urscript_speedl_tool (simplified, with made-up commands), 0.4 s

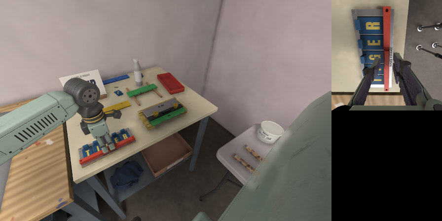R -236 459 321, -1 100 0, 54 0 -84, 30. Camera 515, 0 66 75, 100 0 0

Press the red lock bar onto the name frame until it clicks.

speedl(in_tool([-0.002, 0.031, -0.140, 0.40, 0.03, 0.00]), a=5)
rq_move(83)
